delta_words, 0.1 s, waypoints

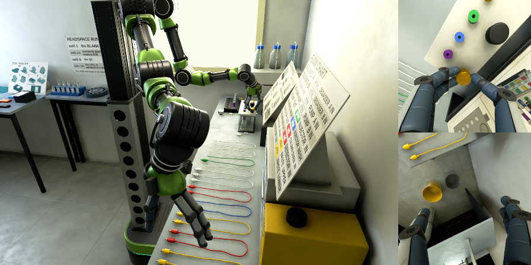R -66 434 381, 13 95 -29, 86 -26 -45, 126, tips 0 -75 146, 12 74 147, -12 74 147. L 301 603 1424, -1 100 0, 95 1 32, 18, tips 0 18 145, 12 -17 146, -12 -17 146. Base. Camera 757, -2 47 88, 100 3 0

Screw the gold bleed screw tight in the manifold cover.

R right 0 L right 0 cw 18 close 14t500483493i500513495m500514495 B500500500
